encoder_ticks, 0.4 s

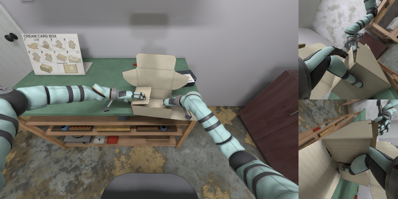R joints 31 25 -23 96 62 -69 -42, 550 -110 852, 57 -8 -82, 14 99 0, 0, tips 12 30 104, 18 41 104, 4 39 104. L joints 76 54 -95 83 2 41 40, 519 75 912, 18 -56 -81, 1 82 -57, 81, tips 13 11 103, 18 -87 104, 4 -90 105. Torso joints 266. Base. Head 1 44. Camera 126 2 1390, 65 1 -76, 1 -100 0
2399,2328,1785,3141,2752,1266,1566,0,12,30,104,18,41,104,4,39,104,2907,2665,965,2992,2074,2518,2498,81,13,11,103,18,-87,104,4,-90,105,266,0,0,2048,2056,2546

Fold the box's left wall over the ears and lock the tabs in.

2391,2326,1785,3139,2742,1284,1550,0,12,46,99,17,35,101,4,31,98,2940,2657,931,2998,2064,2480,2536,80,13,10,103,17,-81,105,4,-90,105,266,0,0,2048,2056,2546
